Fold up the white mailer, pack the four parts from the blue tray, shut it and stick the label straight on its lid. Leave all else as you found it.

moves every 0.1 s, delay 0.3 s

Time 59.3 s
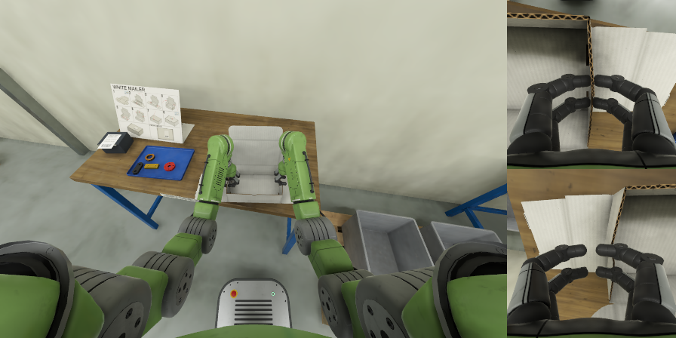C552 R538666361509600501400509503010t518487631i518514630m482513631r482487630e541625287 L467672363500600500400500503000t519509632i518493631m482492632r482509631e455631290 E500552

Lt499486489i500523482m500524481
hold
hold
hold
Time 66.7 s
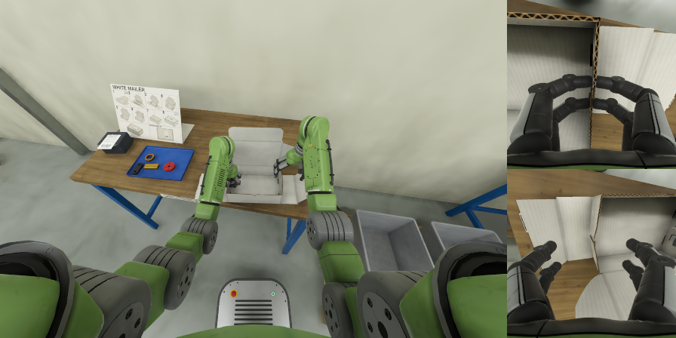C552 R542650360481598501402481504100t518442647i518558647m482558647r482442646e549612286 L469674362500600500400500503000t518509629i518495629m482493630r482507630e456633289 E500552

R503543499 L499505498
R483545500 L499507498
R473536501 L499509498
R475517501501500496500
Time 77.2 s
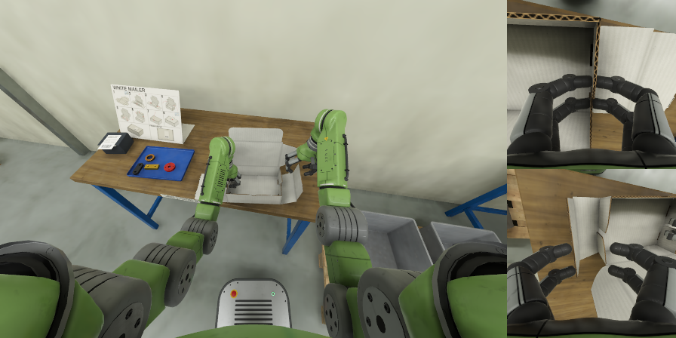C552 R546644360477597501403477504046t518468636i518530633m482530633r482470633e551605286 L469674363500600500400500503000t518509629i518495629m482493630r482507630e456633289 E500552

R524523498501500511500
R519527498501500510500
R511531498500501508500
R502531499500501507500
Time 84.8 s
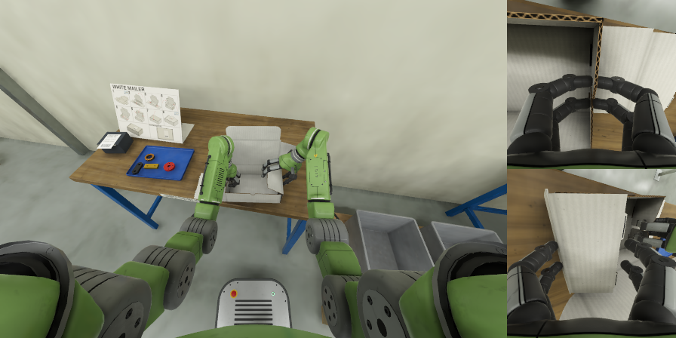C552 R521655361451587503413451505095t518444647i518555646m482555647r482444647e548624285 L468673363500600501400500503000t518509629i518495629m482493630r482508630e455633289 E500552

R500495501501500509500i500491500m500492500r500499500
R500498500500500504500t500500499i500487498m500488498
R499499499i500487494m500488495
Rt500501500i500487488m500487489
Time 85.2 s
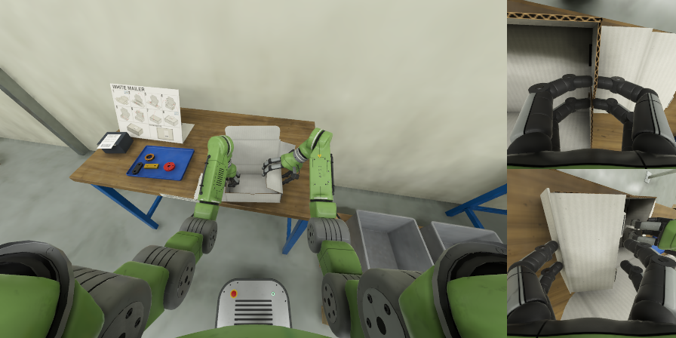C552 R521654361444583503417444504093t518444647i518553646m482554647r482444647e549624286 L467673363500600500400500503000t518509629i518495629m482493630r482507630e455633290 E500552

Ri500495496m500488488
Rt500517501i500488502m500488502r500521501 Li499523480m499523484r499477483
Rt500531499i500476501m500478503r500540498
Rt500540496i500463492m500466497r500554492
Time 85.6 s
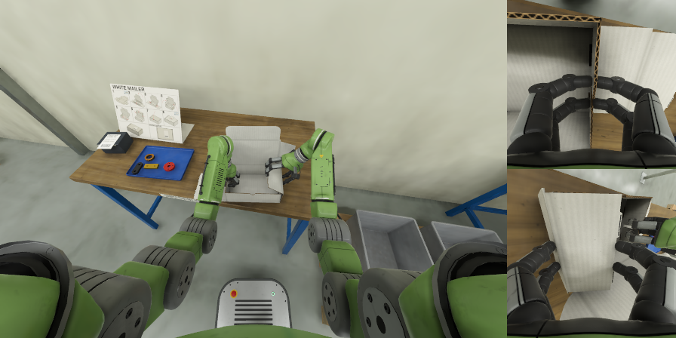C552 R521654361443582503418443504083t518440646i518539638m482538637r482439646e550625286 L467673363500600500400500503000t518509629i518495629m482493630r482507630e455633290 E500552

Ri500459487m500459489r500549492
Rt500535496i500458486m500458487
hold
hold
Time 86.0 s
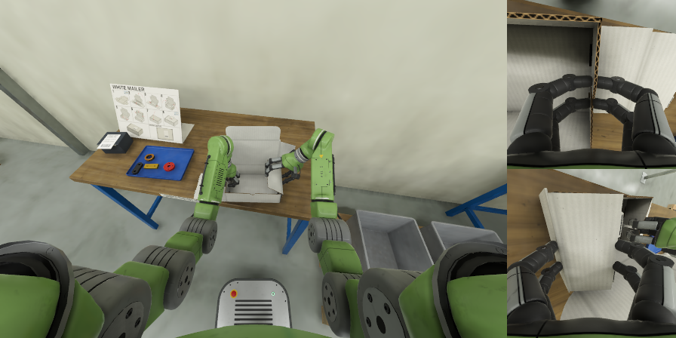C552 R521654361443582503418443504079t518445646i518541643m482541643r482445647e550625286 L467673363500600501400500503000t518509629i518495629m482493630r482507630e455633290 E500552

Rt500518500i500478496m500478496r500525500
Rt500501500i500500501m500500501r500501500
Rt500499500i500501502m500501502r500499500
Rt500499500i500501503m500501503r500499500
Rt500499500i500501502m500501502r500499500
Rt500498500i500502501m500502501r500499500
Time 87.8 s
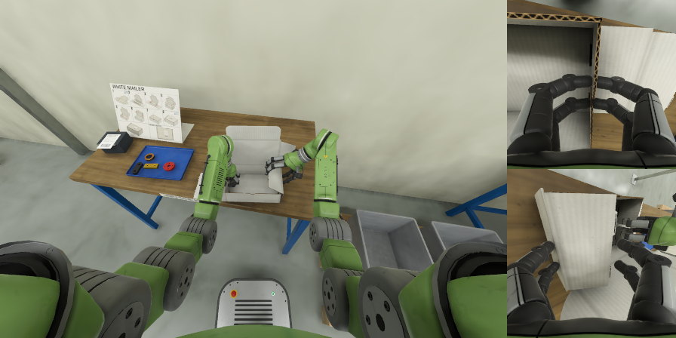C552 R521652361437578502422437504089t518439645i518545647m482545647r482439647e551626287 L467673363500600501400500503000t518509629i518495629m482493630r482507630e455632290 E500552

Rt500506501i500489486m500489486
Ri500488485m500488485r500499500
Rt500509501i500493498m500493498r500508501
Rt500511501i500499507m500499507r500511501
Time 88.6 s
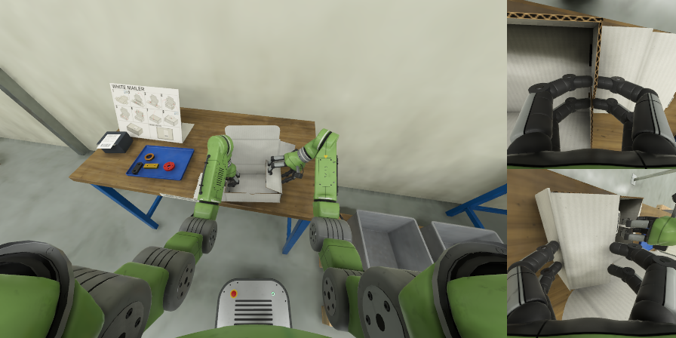C552 R521652361437578502422437504068t518448647i518532637m482532637r482445647e552626287 L467673363500600500400500503000t518509629i518495629m482493630r482508630e455632290 E500552

Rt500507500i500498496m500498496r500505500
Ri500499497m500499497 Li499523480m499522485r499477483
Li499523480m499522485r499477483
Ri500500499m500500499 Li499523480m499522485r499477483
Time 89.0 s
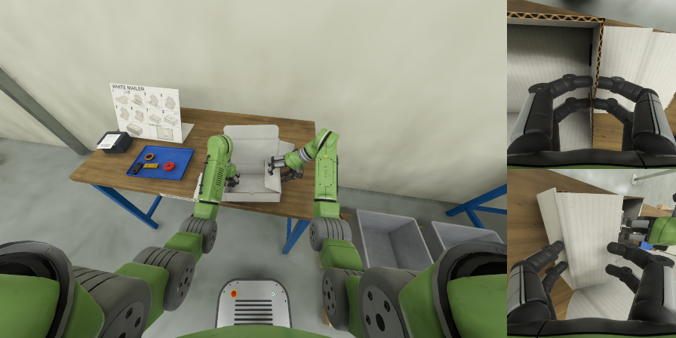C552 R521651362438578503422438504058t518454647i518528635m482528635r482452647e552626287 L467673363500600501400500503000t518509629i518495629m482493630r482508630e455632290 E500552

R499503499500500497500 Li499523480m499522485r499477483
R501508498500500492500 Li499523480m499522485r499477483
R501513498500501487500 Li499523480m499522485r499477483
R500516498500501484500 Li499523480m499522485r499477483
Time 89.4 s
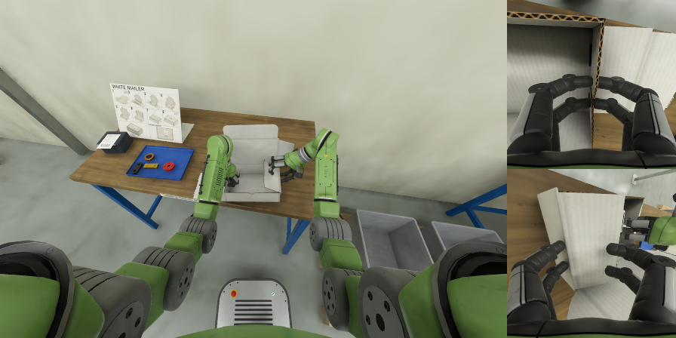C552 R522651362438578503422438504056t518455647i518527632m482527632r482454647e551626287 L467673363500600501400500503000t518509629i518495629m482493630r482508630e455632290 E500552

R498516499499500483500 Li499523480m499523485r499477483
R497515499499500482500 Lt501484488i499523479m499523484r499477483
R497514499499500482500 Li499523479m499523484r499477483
R498513499499500482500 Li499523480m499523484r499477483
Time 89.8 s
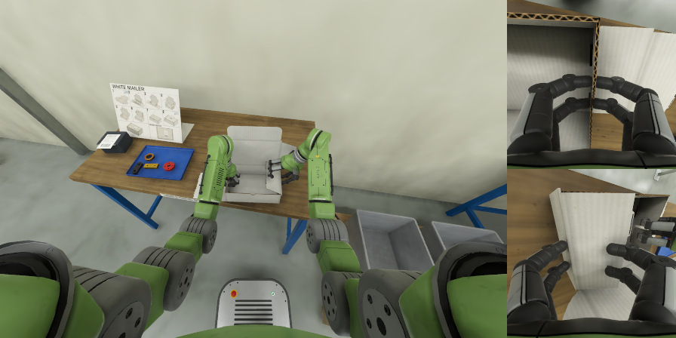C552 R523657361453588503412453504052t518459647i518527632m482527632r482456648e549626286 L467673363500600500400500503000t518509629i518495629m482493630r482507630e455632290 E500552

R498511500499500483500t500502500i500499500m500499500r500502500 Lt500484489i499523480m499523484r499477483
R499511499500500484500t500502500r500504500
R500509499500500488500t500503499i500498500m500498500r500505499
Rt500503499i500497500m500497500r500505499
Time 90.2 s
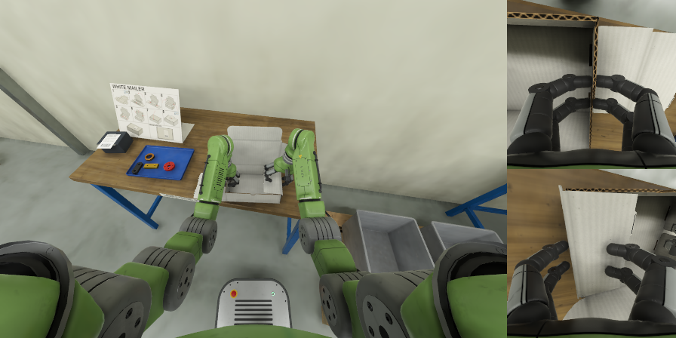C552 R523663361479598501402479505050t518460647i518527631m482527631r482456648e542624287 L467673363500600501400500504000t519509629i518495629m482493630r482507630e455632290 E500552

R501502499500500498500t500504500i500497500r500505500
Rt500504500i500496499m500496499r500505500
Rt500504500i500495499r500505500
Rt500505499i500495498m500495498r500506499
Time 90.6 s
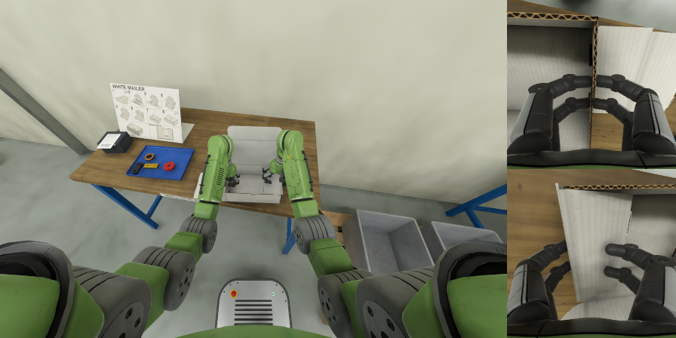C552 R523665361490599501401489505046t518463646i518525631m482525631r482462647e540624287 L467673363500600500400500504000t520509629i518495629m482493630r482507630e455632290 E500552

R500504500500500498500t500505499i500495499r500506499
R499509500499500494500t500506499i500495499m500496499r500507499
R499514499499499492500t500506499m500496499r500508499
R501517499500499494500t500506499i500496499m500496499r500508499
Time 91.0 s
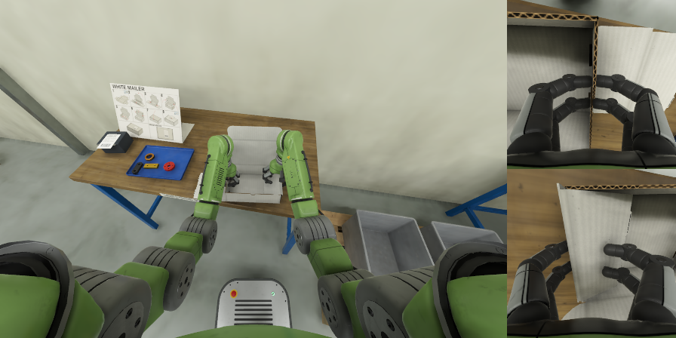C552 R523666361491600501401491505040t518466646i518522630m482522630r482465647e540624287 L467673363500600500400500504000t520509629i518495629m482493630r482507630e455632290 E500552

R505517499500500496500t500503499r500505499
R509517498t500507493i500489495m500489495r500513494
R509514498t500521480i500475494m500475494r500519481
Rt500509488i500500503m500500504r500506488
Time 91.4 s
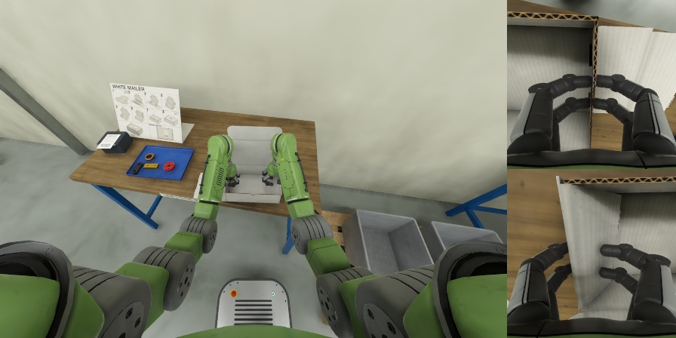C552 R524670362499600500400499504032t518471645i518518629m482518628r482470646e538624287 L467673363500600500400500504000t520509629i518495629m482493630r482507630e455632290 E500552

Rt500499492i500513505m500513505r500499487
Rt500493493i500523504m500523504r500495489
Rt500485499i500528504m500528504r500487495
Rt500488502i500524502m500524502r500488502
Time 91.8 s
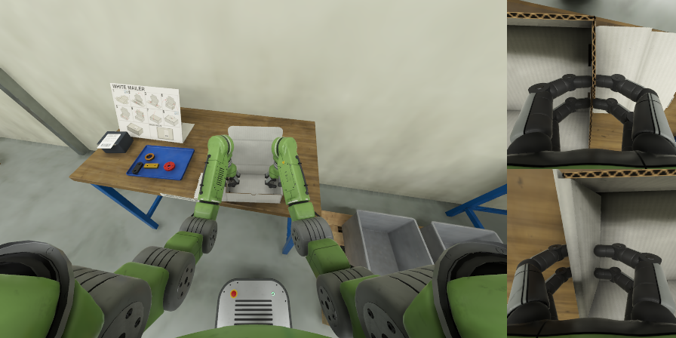C552 R526674361500600500400500504019t518478635i518512629m482512629r482477635e539626287 L468673363500600500400500504000t520509629i518495629m482493631r482507630e456632290 E500552

Rt500495503i500517501m500517501r500493506 L499500499500500500500
Rt500500502i500508500m500508500r500498505
Ri500501500m500502500r500500503 L500500499
Ri500495501m500496501
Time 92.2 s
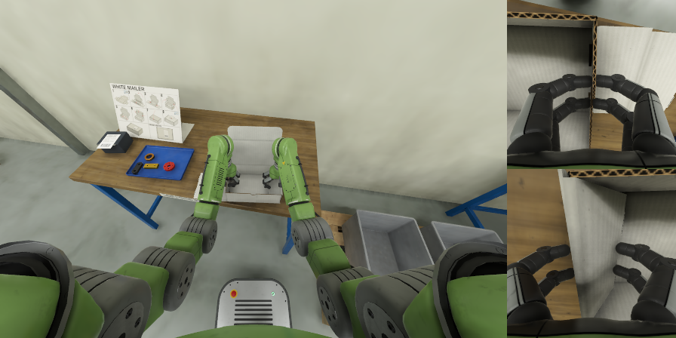C552 R526675361500600500400500505064t518464633i518545634m482545634r482466631e539626286 L468673363500600500400500504000t520509629i518495629m482493631r482507630e455632290 E500552

Ri500490500m500491500
Ri500488500m500489500
R500500499i500489499m500490499 L499502498500499500500
Ri500491500m500493500 L499503498499498500500
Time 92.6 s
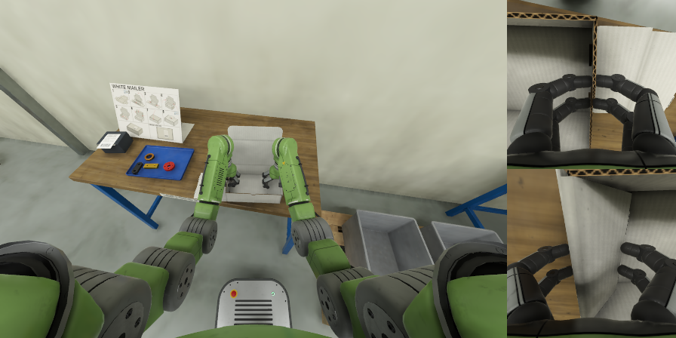C552 R526675361500600500400500505062t518466634i518544634m482544634r482465633e539626286 L468673363500600501400500504000t520509629i518495629m482493631r482507630e455632289 E500552

Ri500493499m500497500
hold
Ri500496499
hold
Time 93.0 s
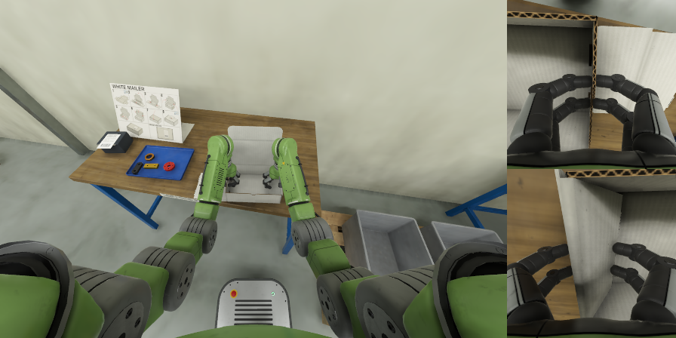C552 R526675361500600500400500505053t518465634i518535634m482535634r482465633e539627286 L468673363500600500400500503000t520509629i518495629m482493631r482507630e455632290 E500552

Ri500497500
hold
Ri500498500
R501500499
hold
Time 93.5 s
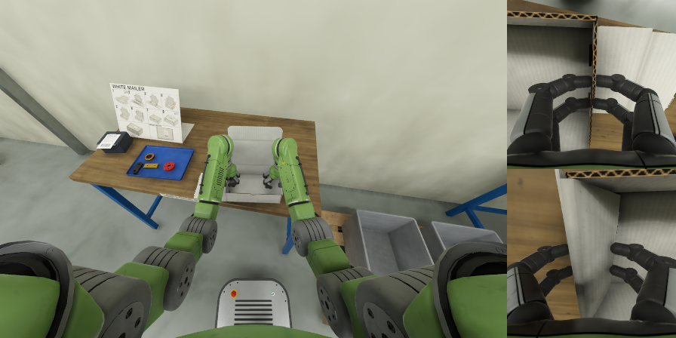C552 R526675361500600500400500505051t518465634i518533634m482535634r482465633e539627286 L468673363500600500400500503000t520509629i518495629m482493631r482507630e455632290 E500552

Ri500499499
hold
Ri500500499 Lt499485489i500521483m500521485r500479484
R503501499 Lt499493496i500510493m500510494r500489494
R507504499 Lt500501500i500501500m500501500r500499500
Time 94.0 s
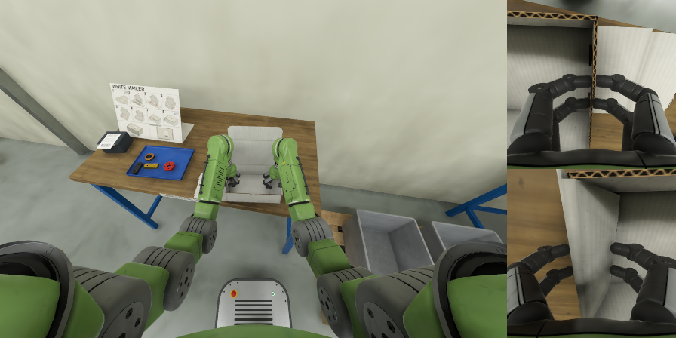C552 R526675361500600500400500505051t518465634i518533634m482535634r482465633e539627286 L468673363500600500400500503000t520509629i518495629m482493631r482507630e455632290 E500552

R510505499i500499500 Li500499500m500499500r500501500
R510504499 Lt500502500i500498500m500498500r500502500
R507503499 Lt500502500i500497500m500498500r500502500
Ri500499501 Lt500504500i500496500m500496500r500504500
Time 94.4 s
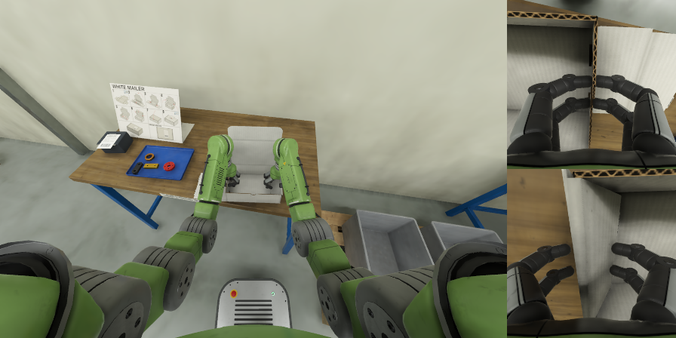C552 R528676361500600500400500505052t518465634i518534633m482535634r482465633e540627286 L468673363500600500400500503000t519509629i518495629m482493631r482507630e455632290 E500552

R501500498m500499500 L500507508505501500500t500508501i500491501m500491500r500509500
Ri500500501 L501517522512501500500t499505501m500492500r500507500
L502522521511501500500i500494501m500495500
R500500499 L502522510i500497501
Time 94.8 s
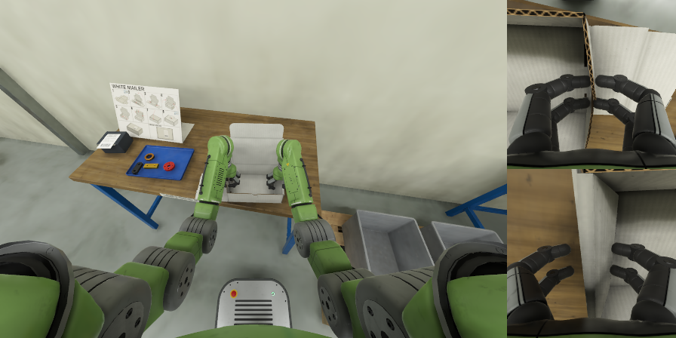C552 R530677361500600500400500505052t518465634i518534633m482535634r482465633e541627285 L467674362500600500400500503005t519512629i518492629m482490631r482510631e455632289 E500552

L500520500501500500500
L500521495
L499522494t500501503i500498503
Lt500502504i500496504
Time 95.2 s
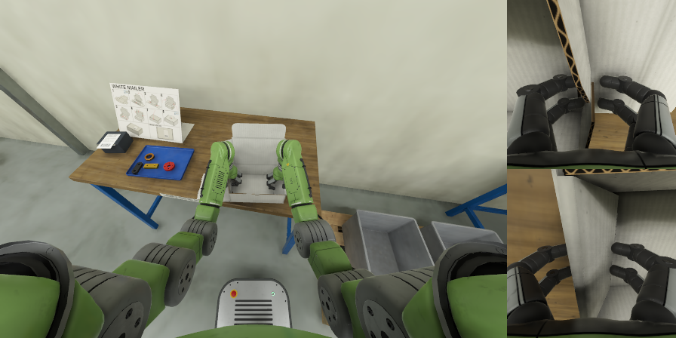C552 R530677361500600500400500505052t518465634i518534634m482534634r482465633e541628285 L468681370500599510400500504016t518517629i518485629m482483631r482517631e455634288 E500552

L499521494t500500503i500499503m500503499r500497499
Ri500500499 Lt500498502i500503501m500507497r500493497
Lt500495501i500507500m500510495r500490495
Lt500494501i500508500m500510495r500490495
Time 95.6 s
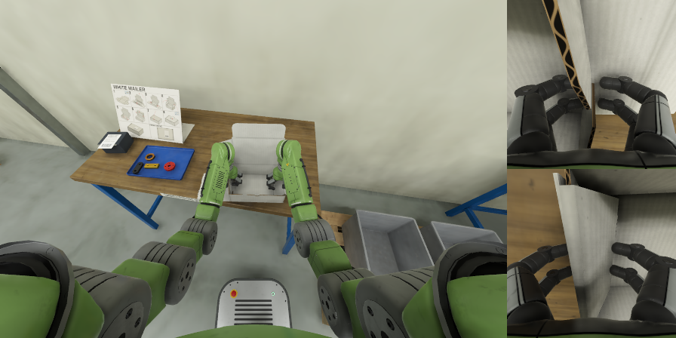C552 R530677362500600500400500505053t518465634i518534634m482534634r482465633e540628287 L468682372500599511400499504017t518517627i518484626m482483630r482517630e455634291 E500552

Lt500495502i500506501m500506497r500495497
Lt500497504i500501503m500504499r500500501
R509500501500499500500 Lt500499505i500498505m500501501r500504503
R521499501 Lt500501506i500496506m500500502r500505504
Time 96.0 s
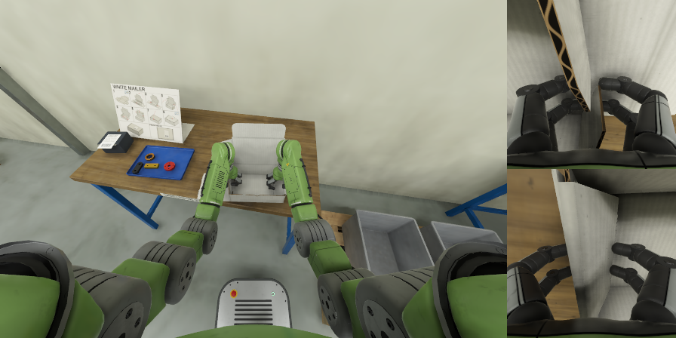C552 R530677361500600500400500505053t518466634i518535633m482534634r482465633e541628287 L468683371500599510400499504009t518514624i518490624m482489627r482507625e455634291 E500552

R525499501500499500500 Lt500502506i500495506m500499502r500505503
R519498500i500499500 Lm500498502r500504502
R515499501i500493499m500493499 Lt500503506i500494506m500498502r500504502
R514500501i500488499m500489498 Lm500498502r500504502
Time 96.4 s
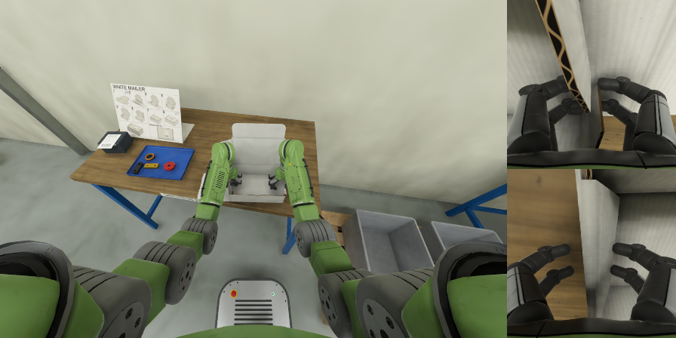C552 R534677362500600500400500504054t518466634i518535634m482535634r482465633e542628286 L468683371500599510400499504009t518514624i518489624m482488628r482509628e455634290 E500552

R515500501i500485498m500485497 Li500494506m500498502r500504502
R516501500i500481497m500481497 Lt500505506r500504502
R514502501i500479496m500479496 Lm500499502r500504502
R512501501i500476495m500476495
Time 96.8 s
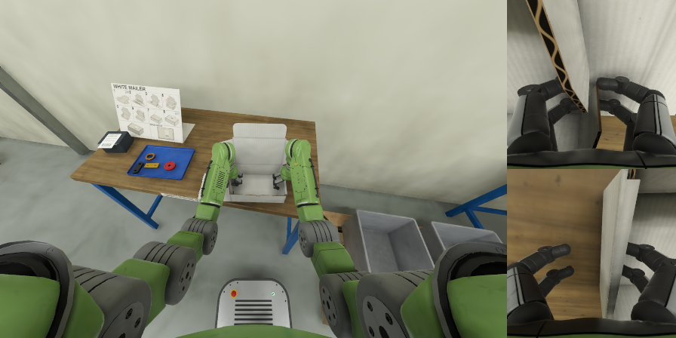C552 R539676361500600500400500503065t518466634i518546635m482546635r482465633e545628286 L469682371500599511400500504009t518512624i518488624m482487628r482511628e456634290 E500552

Ri500474495m500474494 Lm500500502
Ri500472494m500472493 Li500497506
Ri500473493m500473493 Lr500503502
Ri500476493m500476493
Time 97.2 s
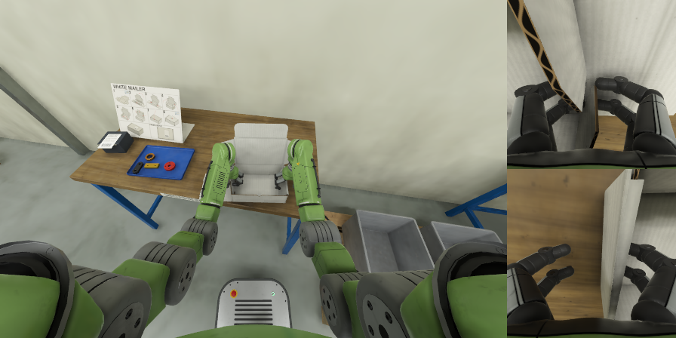C552 R541676361499600500400499503065t518466634i518547635m482547635r482465633e545628286 L469682371501599511400501504010t518511624i518485625m482484629r482512628e456634290 E500552

hold
hold
R509500501
R511499501
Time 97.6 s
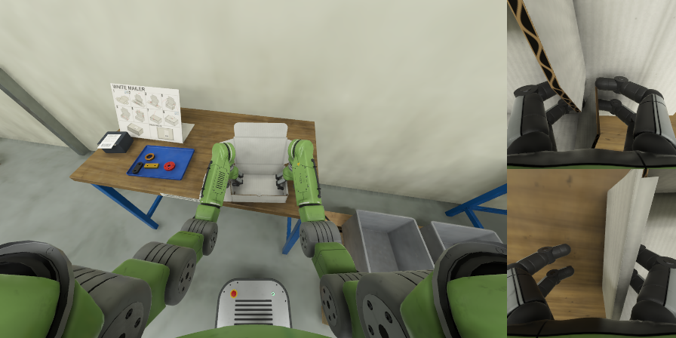C552 R541677361500600500400500503053t518465634i518534634m482534634r482465633e545628286 L469682371501599511400501504011t518512624i518485625m482484629r482512628e456634290 E500552

hold
R511499502 L495519495
Rm500483494
Li500500505m500502501r500502501
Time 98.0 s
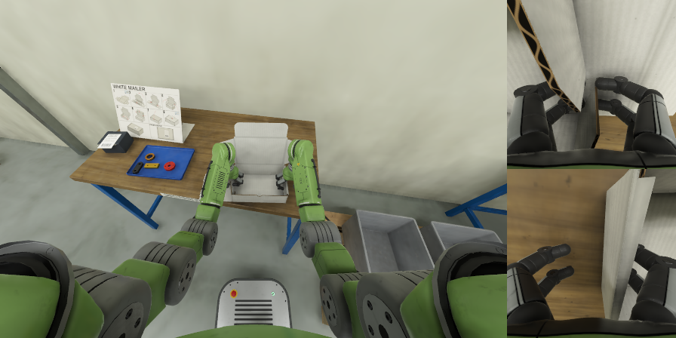C552 R541677361500600500400500503052t518465634i518534634m482534634r482465633e545628286 L469682371501599511400501504011t518511624i518485625m482484629r482512628e456634290 E500552

R509500501i500483494 Lt500505506
R509502501 Lr500501501
R508506501m500484494 Li500501505m500503501
R507508501
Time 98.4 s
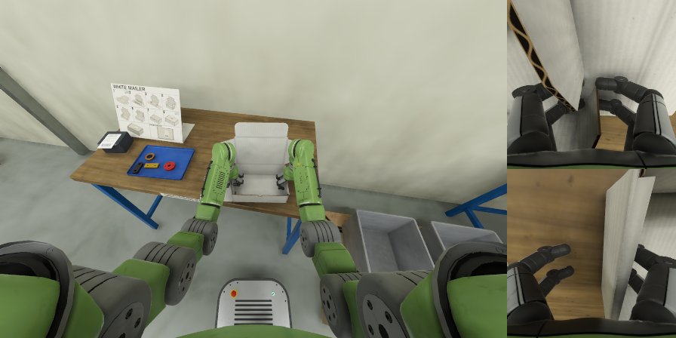C552 R542676361500600500400500503052t518465634i518534634m482534634r482465633e545628286 L469682371501599511400501504012t518512624i518483625m482483629r482513628e456634290 E500552

R507509501
R503507501i500485495
R497503501i500486496m500487497
R496488501i500488498 Li500500505m500502501
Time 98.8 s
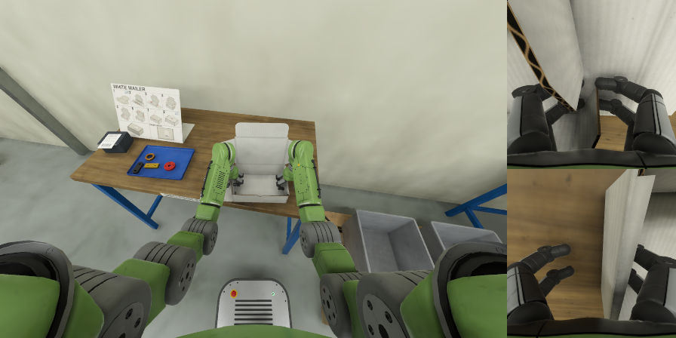C552 R542678361500600500400500503050t518465634i518532632m482532632r482465633e545628286 L469682371501599511400501504012t518511625i518483625m482484629r482513629e456634290 E500552

R497468501i500491499m500492499 Lr500501501
R499453502i500494499m500495500 Lt500505505i500500505
R502450501i500495499m500495500 Lm500502501r500500501
R509461502i500494498m500495499 Li500500504
